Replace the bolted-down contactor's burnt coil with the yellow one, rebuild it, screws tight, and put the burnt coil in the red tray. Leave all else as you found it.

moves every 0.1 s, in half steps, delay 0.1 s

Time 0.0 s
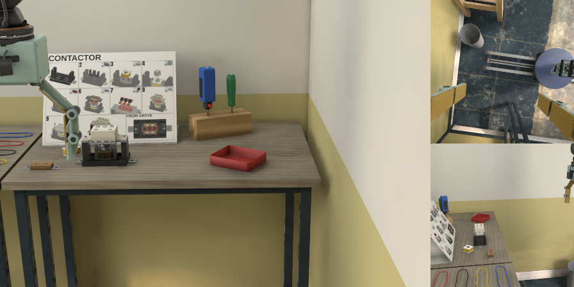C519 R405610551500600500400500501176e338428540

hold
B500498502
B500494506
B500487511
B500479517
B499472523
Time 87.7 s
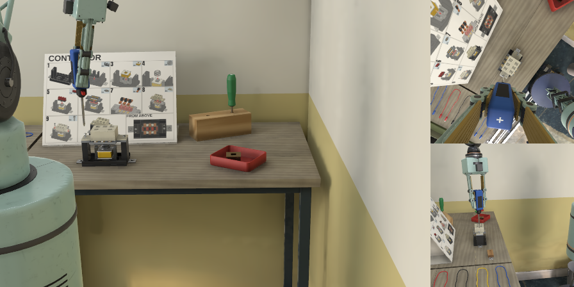C519 R406599693483599496539502408041e408431615

R501528503
R501530504
R500514500
R500504500
hold
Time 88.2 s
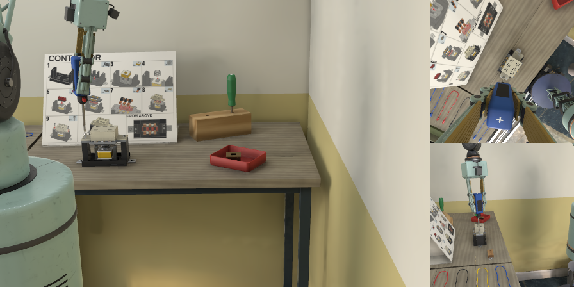C519 R407604693483598495539502408041e409434619

R501498496
R500498494
R501498492
R501498492
R501498492
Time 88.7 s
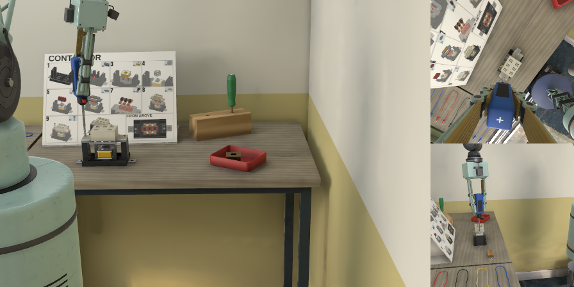C519 R407604692484599496539502408041e409433618

R500498494
hold
R500496500
R500486500
R500474500
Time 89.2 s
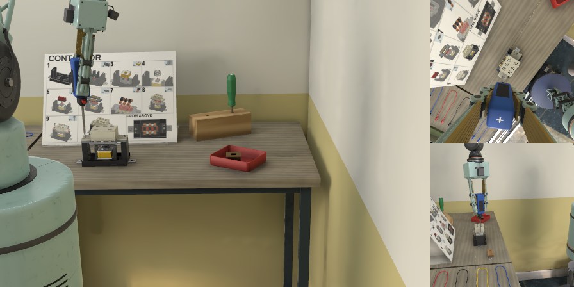C519 R407604691484599495539502408041e409433617

R499472504
R499478508
R499488510
R500492506
hold
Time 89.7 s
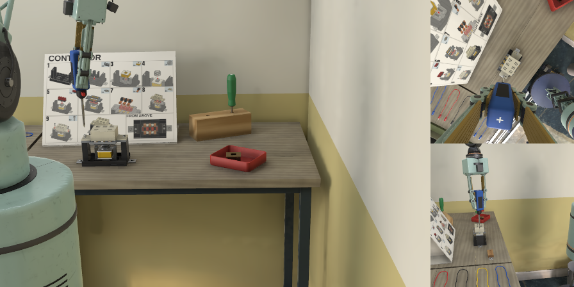C519 R406599692484599495539502408041e408431615

hold
hold
R500514500
R501530498
R500534500
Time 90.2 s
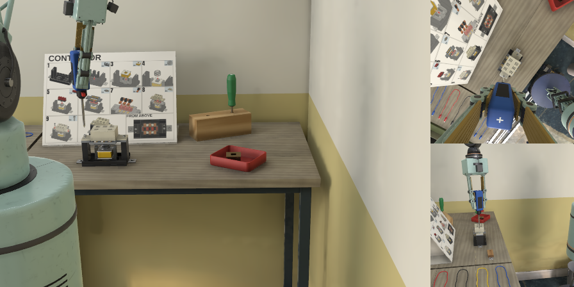C519 R406602693484599495539502408041e408432617

R503522499
R503514499
R500516500
R500512500
hold
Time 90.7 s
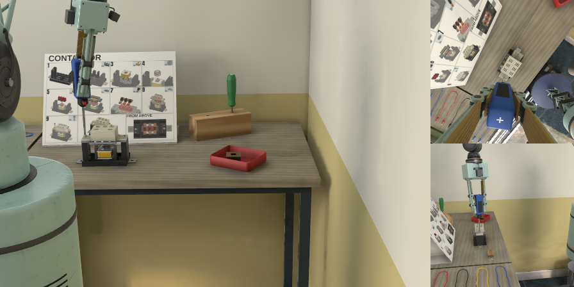C519 R407606693483598495539502408042e409434619

hold
R500512500
hold
hold
R498512499
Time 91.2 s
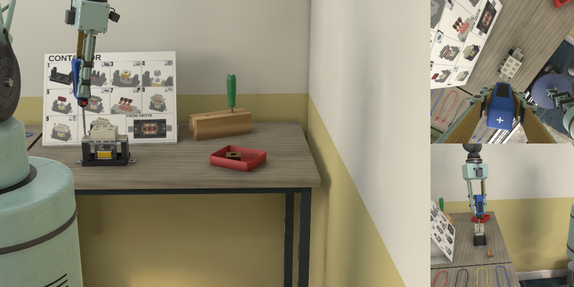C519 R407606693483598495539502408041e409434620

hold
hold
hold
R500512500
hold
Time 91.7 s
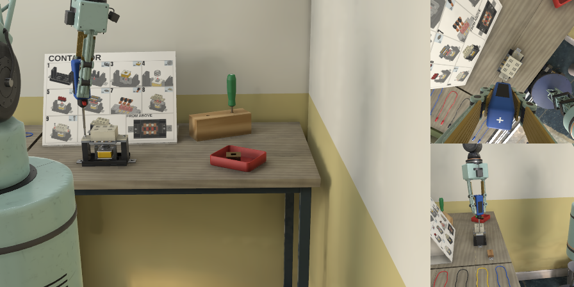C519 R407606693483598495539502408041e409434620

R500512500
hold
hold
R498512499
hold
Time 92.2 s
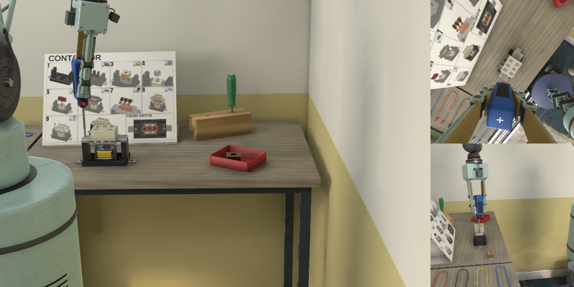C519 R407606693483598495539502408041e409434620

R500512500
R500512500
hold
R498512499
hold
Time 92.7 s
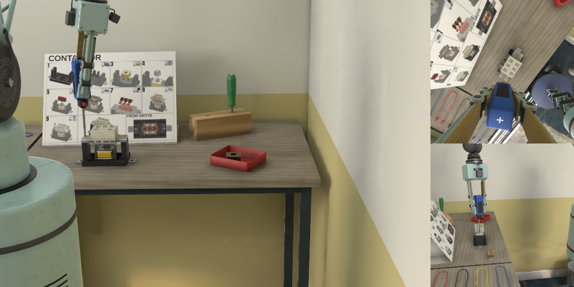C519 R407607693483598495539502408041e409435620

hold
R500512500
hold
hold
hold
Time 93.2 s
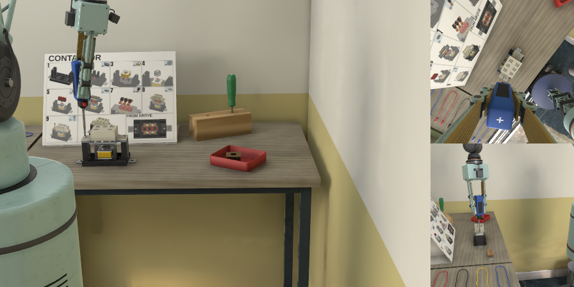C519 R407607692483598496539503408041e409434620

R499512502
hold
hold
hold
hold
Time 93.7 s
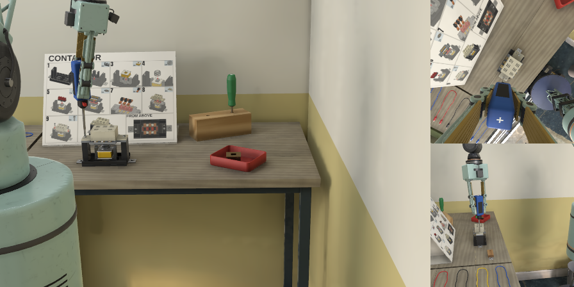C519 R407607693483599495541502409041e409435620

R500484500
R502458501
R514434509
R531420519
R559458538
